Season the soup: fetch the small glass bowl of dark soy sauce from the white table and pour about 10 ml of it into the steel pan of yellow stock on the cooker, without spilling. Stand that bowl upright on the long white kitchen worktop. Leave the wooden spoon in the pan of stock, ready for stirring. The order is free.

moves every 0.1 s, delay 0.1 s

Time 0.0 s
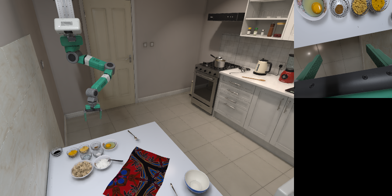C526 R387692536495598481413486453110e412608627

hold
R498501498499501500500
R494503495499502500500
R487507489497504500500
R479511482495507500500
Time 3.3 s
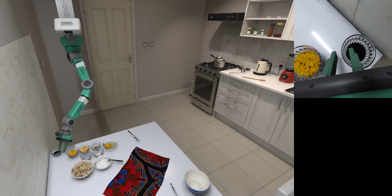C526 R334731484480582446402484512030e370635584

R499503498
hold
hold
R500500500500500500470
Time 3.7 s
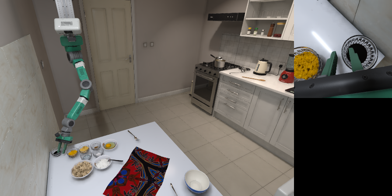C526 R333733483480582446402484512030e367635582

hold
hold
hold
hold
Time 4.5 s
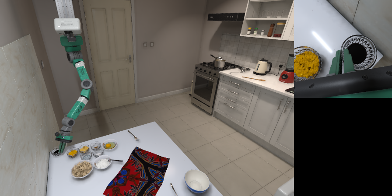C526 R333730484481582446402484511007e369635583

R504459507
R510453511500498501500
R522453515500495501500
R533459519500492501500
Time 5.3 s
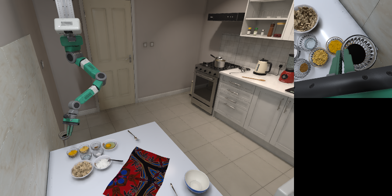C526 R356697498491582443401484494007e398624605

R547473523500489501500
R546472524500489501500
R546472524500489500500
R547471524500489500500
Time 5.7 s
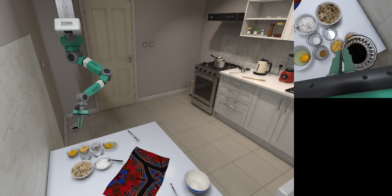C526 R373687506498582442403484480007e404619616

R547472525500489500500
R546472526500489500500
R546472525500489500500
R545472525500489500500
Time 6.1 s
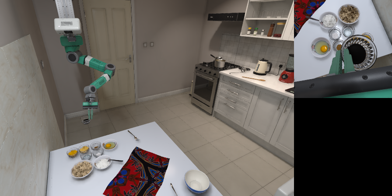C526 R392675517508582443408484465007e411612631

R545472526500490500500
R545472527500490501500
R546472527500489501500
R544473527501489500500
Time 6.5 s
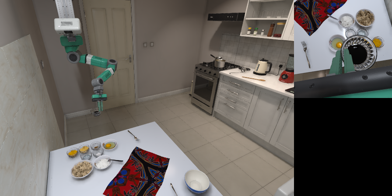C526 R411664528516582445414484452007e414604644

R544472527501489500500
R545472527500489500500
R540475524500490500500
R535478521500492500500
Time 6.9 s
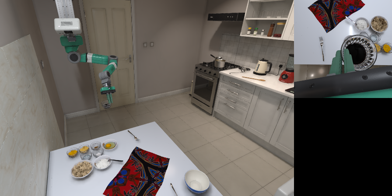C526 R432651540525582449424484437007e415595657

R526484516500494500500
R517489511500496500500
R508494505
R503497501500499499500
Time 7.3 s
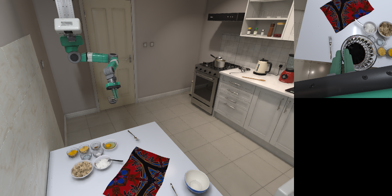C526 R440646545528582450428484433007e415592660

R501499500
R500500500499500500500
hold
hold
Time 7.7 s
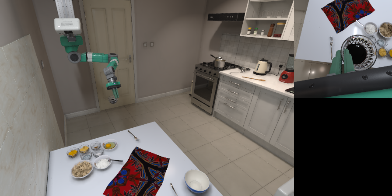C526 R440646545529582450428484433007e414592661

hold
hold
B500501501
B500505503
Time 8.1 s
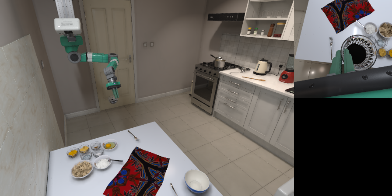C526 R440646545529582450428484433007e415592661

B500510506
B500515509
B500520512
B500525515
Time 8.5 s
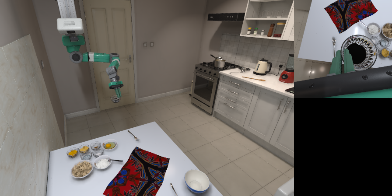C526 R446646549530582451429484431007e417592663

B501530518
B501534521
B501539524
B503543526
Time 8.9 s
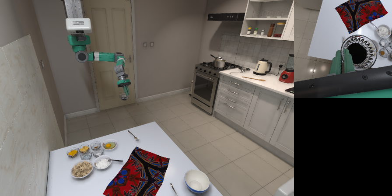C526 R463646562532582452433484427007e427592673

B504547528
B505552531
B507556533
B509559535
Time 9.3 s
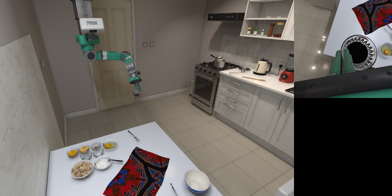C526 R492646584537582456441484421007e447592693

B510563537
B513565538
B516568540
B518570541
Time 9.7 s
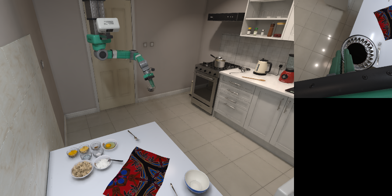C526 R521646607541582459449484416007e462592709

B520570541
B523572542
B525571542
B527571543
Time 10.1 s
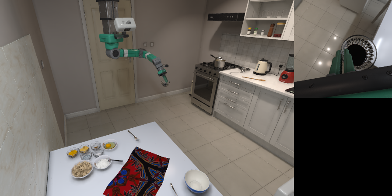C526 R555646638546582465459484410007e485592732

B530571544
B533568543
B534566542
B535566542
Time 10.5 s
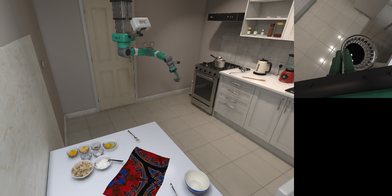C526 R589646670550582471471484406007e507592755

B537563541
B539561541
B538556539
B537553537
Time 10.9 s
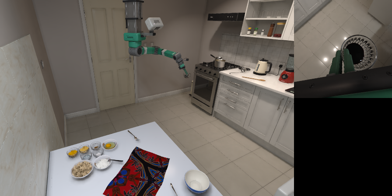C526 R619646701553582477483484403007e527592776

B537549536
B536545533
B535541532
B534537530
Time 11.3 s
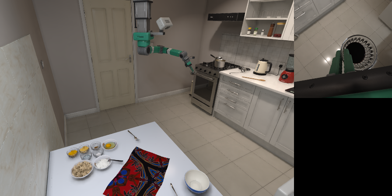C526 R645646731555582483494484401007e547592797

B531533527
B529530524
B526526522
B523522520
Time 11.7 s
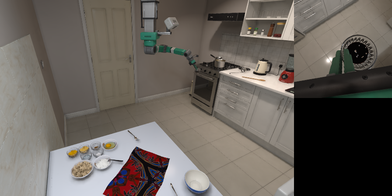C526 R658646747556582487500484401007e555592806

B520518517
B517515514
B513512510
B509508507
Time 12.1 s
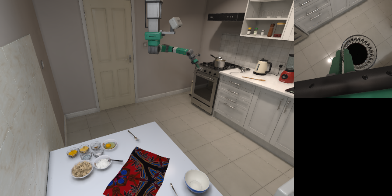C526 R667646759557582490505484401007e562592813

B506505504
B503502502
B503502502
B505505505
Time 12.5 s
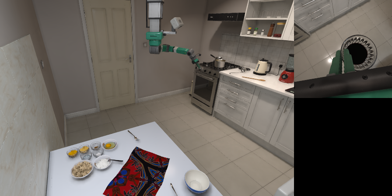C526 R670646762557582490506484401007e565592816

B509508508
B514511511
B518514513
B521517516
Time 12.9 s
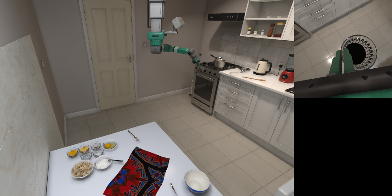C526 R674646768557582492509484402007e567592818

B525520519
B529522522
B533524525
B537526527
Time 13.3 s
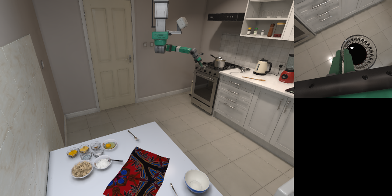C526 R685646782557582495514484402007e574592826

B541529529
B545530531
B548530533
B552530535
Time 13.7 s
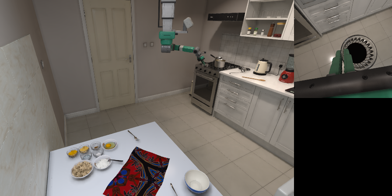C526 R700646805558582500523484404007e586592838

B556531536
B559531537
B562531539
B566530541
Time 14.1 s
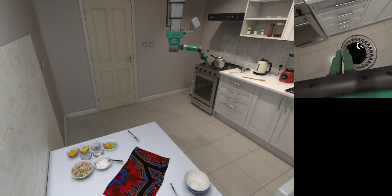C526 R721646834557582507535484408007e605592855

B568529542
B570527542
B572525543
B573523543
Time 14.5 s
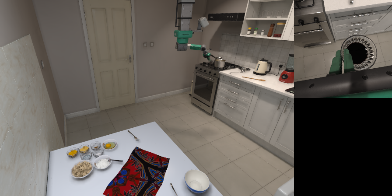C526 R738646861556582513544484412007e618592867

B574521543
B574518543
B574516542
B574514542
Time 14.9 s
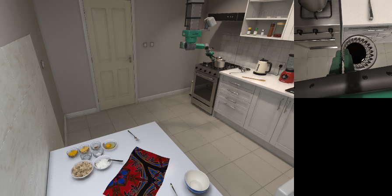C526 R756646890554582520555484418007e636592881

B572511541
B570508541
B568506540
B565504538
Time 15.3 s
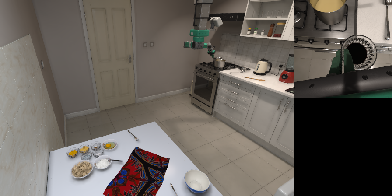C526 R773646919551582527566484426007e657592896

B562502536
B560500534
B556498532
B551497530
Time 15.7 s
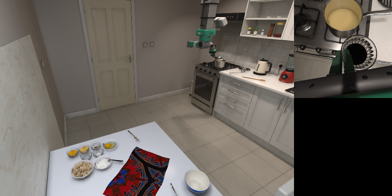C526 R783646938548582532572484433007e668592903

B548497529
B543496527
B539495524
R500500499 B534495521
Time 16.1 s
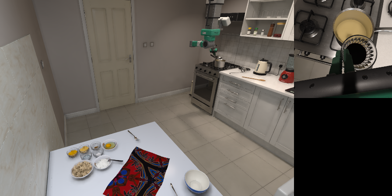C526 R790646953545582536577484439007e679592910

B530496519
B525496516
B520496513
B516497510
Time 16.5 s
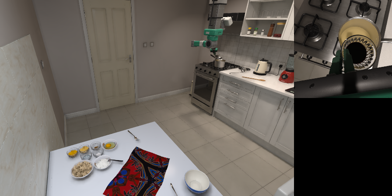C526 R795646962543582538581484443007e686592914

B511498507
B506498504
hold
hold
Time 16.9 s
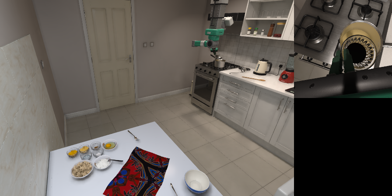C526 R796646965542582539582484444007e689592915

hold
hold
R501501500500500502500
R502502501499500504500
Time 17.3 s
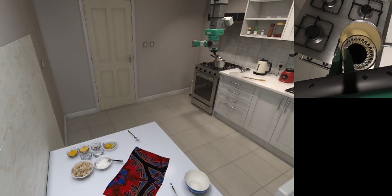C526 R796646965542582539582484444007e689592915

R505504502498501507500
R506506503498501511500
R508508503498501513500
R508508503498501514500
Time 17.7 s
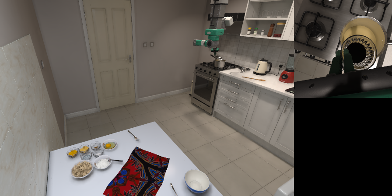C526 R798648966532587537582494444007e695589918

R508508503497501515500
R509506503497501515500
R508505503497501514500
R507504502498501513500
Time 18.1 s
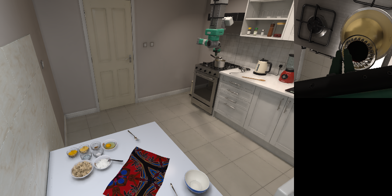C526 R802652967511594532581511442007e714584923

R507502502498501513500
R507501501498500513500
R506499501498500512500
R505499500498500511500
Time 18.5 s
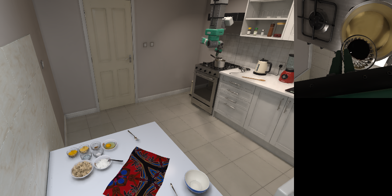C526 R804653968495595529578522441007e724582924

R504499501499500509500
R503500500499500507500
R502500500499500506500
R502500500499500506500
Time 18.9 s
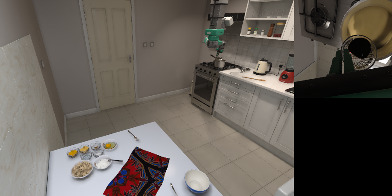C526 R805653968483595528574531440007e734581924

R502500501500500506500
R502500500500500505500
R502500500499500505500
R502500500499500506500
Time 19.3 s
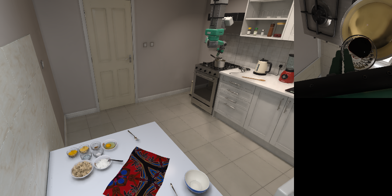C526 R806653968474593527571537440007e742581923

R502500501499500506500
R502500500499500506500
R501499500499500505500
R501499500500500504500
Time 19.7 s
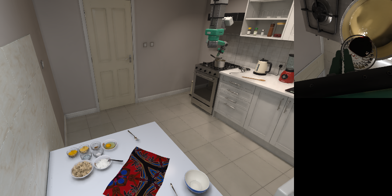C526 R807653968467591525568541440007e747582922

R501500501500500502500
hold
hold
hold
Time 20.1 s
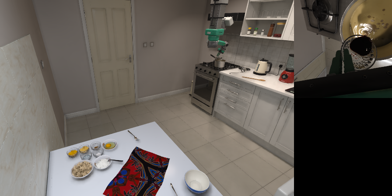C526 R807653968465590525567543440007e750582921

R500499500
hold
hold
hold
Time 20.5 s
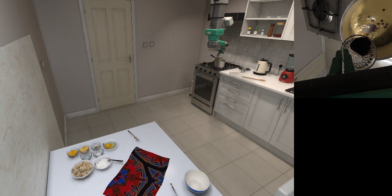C526 R807653968465590525567543440007e750582921

hold
hold
hold
hold
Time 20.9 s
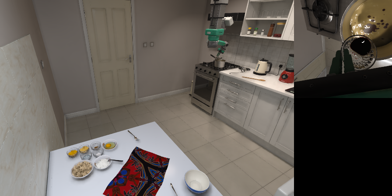C526 R807653968465590525567543440007e750582921

R500500500500500498500e496496501
R499500500500500496500
R498499500501500492500
R497499499502500489500
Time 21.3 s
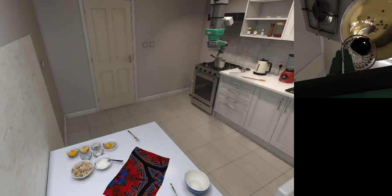C526 R807653968469591526569541440007e748581921

R496499500502500486500
R496499500502500484500
R496499499502500483500
R496498499502500483500
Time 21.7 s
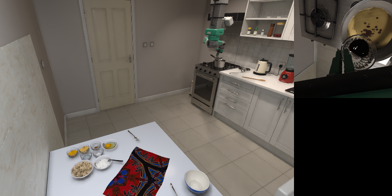C526 R805653968488595529576528441007e734581924

R497498499502500483500e461502499
R497497500503500484500
R497497500502500484500
R497496500502500483500
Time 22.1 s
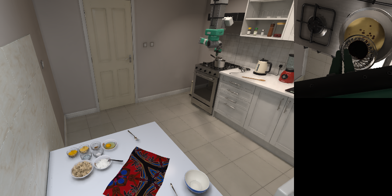C526 R804652968511594533581511442007e718582924

R496497499502500483500
R497496499503500483500
R497496500503500485500
R497496500502500487500
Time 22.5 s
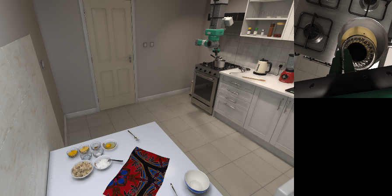C526 R803650968533587536581493442007e703588921

R498497500501500490500
R499498500501500493500
hold
hold
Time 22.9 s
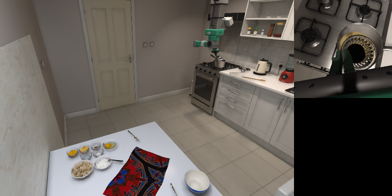C526 R802649968544582537580484442007e695593917

hold
hold
hold
R500500500
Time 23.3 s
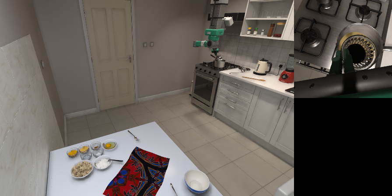C526 R802649968544582537580484442007e695593917

hold
hold
R503500496500501500500
R506500492500502500500
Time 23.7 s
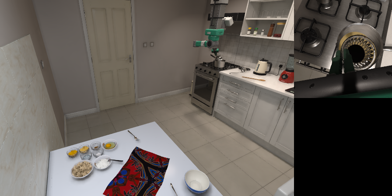C526 R802650967544582537580484441007e695593917

R513500484500504500500
R520500476500506500500
R528500466500507500500
R532501460500508499500
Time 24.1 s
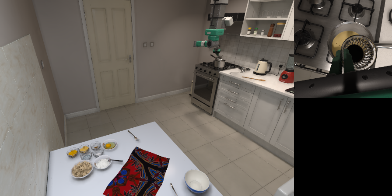C526 R810650957546582534575485436007e699594919

R536501456499510499500e521501506
R536501455499510500500
R537500455500510500500
R536501454500510500500
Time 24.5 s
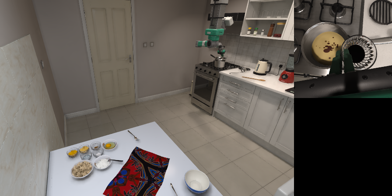C526 R823650941550582528566484427007e706595921

R536500455500510500500
R536501455500511500500
R536502455499511499500
R535503456499510499500
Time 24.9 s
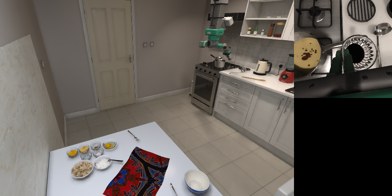C526 R838651922553582520555485418007e720596922

R536504456500510500500
R537506455500510500500
R536507456500511499500
R536508455500511499500
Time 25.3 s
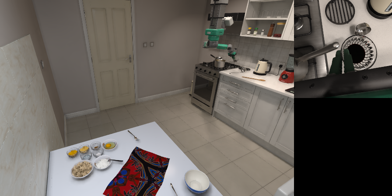C526 R853653903556582512542484411007e736598922

R536510457500511500500e543503490
R537511456499511500500e545503487
R536512457499511500500
R535514458500510499500
